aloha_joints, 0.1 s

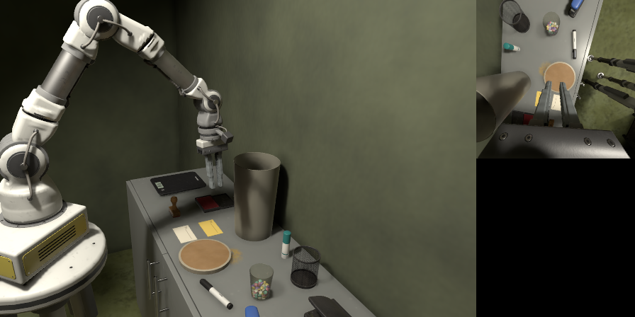R joints 43 27 -1 107 -11 43 -87, 340 -355 284, -5 -13 -99, -77 63 -4, 16. Torso joints 417. Camera -599 -723 783, 88 28 -38, 32 -95 3
[0.756, 0.477, -0.016, 1.863, -0.184, 0.757, -1.519, 0.20, 0.417]

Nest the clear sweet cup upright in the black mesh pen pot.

[0.877, 0.580, 0.004, 1.858, -0.245, 0.619, -1.752, 0.20, 0.417]
